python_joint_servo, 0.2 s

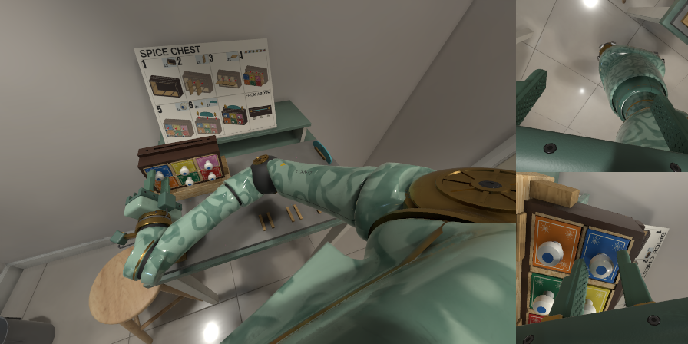R joints 71 3 -98 94 36 -152 -138, 550 -12 946, 94 -33 0, 16 45 88, 31. L joints 143 71 -100 139 164 -123 112, 307 274 1086, 0 0 -100, 0 -100 0, 110. Torso joints 272. Base. Head -37 49. Camera 156 -47 1304, 53 -40 -75, -61 -80 0
right.servo_j([1.233, 0.051, -1.710, 1.648, 0.630, -2.659, -2.405])
right.gripper.move(0.031)
left.servo_j([2.488, 1.243, -1.754, 2.418, 2.870, -2.155, 1.953])
left.gripper.move(0.110)
torso.move(0.272)
base.move(0.000, 0.000, 0.000)
head.move(-0.650, 0.847)

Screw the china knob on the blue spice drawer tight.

right.servo_j([1.260, 0.048, -1.737, 1.650, 0.698, -2.694, -2.546])
head.move(-0.648, 0.846)
